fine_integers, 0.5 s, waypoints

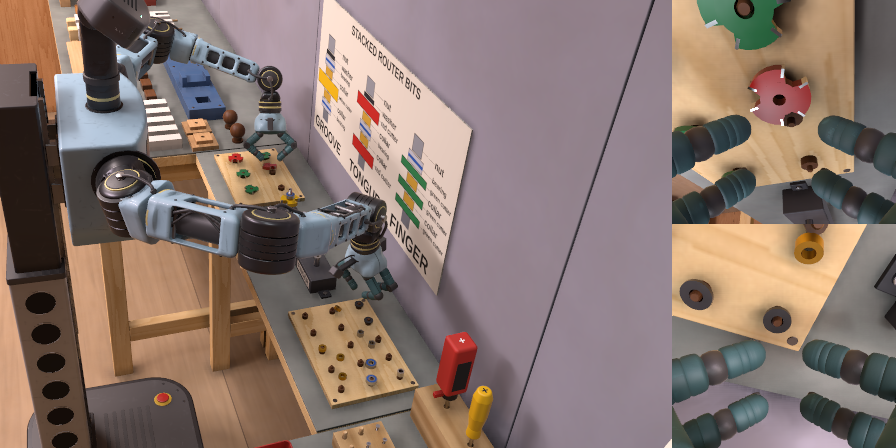R 537 -243 43, 16 7 -98, -39 92 1, 19, tips 19 -17 109, 19 17 109, -19 17 109, -19 -17 109. L 472 314 42, -5 -38 -92, 97 -24 4, 35, tips 19 26 110, 19 -25 110, -19 -25 109, -19 25 109. Base. Camera 6 -1347 1044, 31 76 -57, 94 -32 9
53684,-24327,4310,-5923,29107,594,1851,1859,-1721,10916,1857,1750,10881,-1857,1725,10901,-1857,-1738,10892,47218,31398,4197,22454,17390,-4039,3456,1857,2553,10982,1857,-2523,10974,-1857,-2474,10936,-1857,2474,10936,0,0,0

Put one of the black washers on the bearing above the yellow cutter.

53748,-24574,3684,-6113,29050,528,1811,1860,-1674,10896,1857,1736,10882,-1857,1751,10915,-1857,-1763,10906,47273,31503,4111,22502,17364,-4101,3457,1857,2541,10976,1857,-2516,10963,-1857,-2500,10948,-1857,2500,10948,5,1,0
